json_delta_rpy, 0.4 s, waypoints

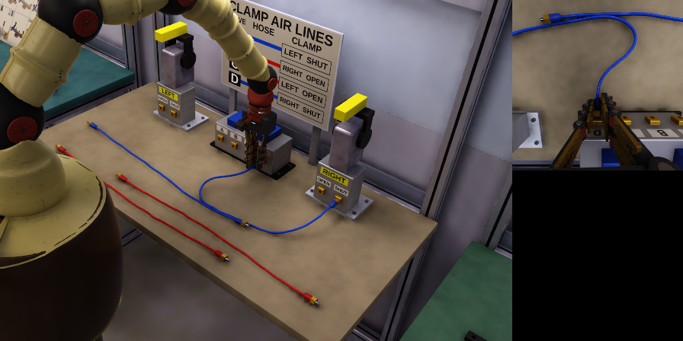R 691 -93 927, -2 0 -100, -4 100 0, 15. Base. Camera -374 -882 1901, 64 47 -60, 63 -78 5

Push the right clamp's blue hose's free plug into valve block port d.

{"arm": {"position": {"x": 3.3, "y": 0.3, "z": 0.3}, "rotation": {"roll": 0.0, "pitch": -0.3, "yaw": 0.1}, "grip": 0.00}}
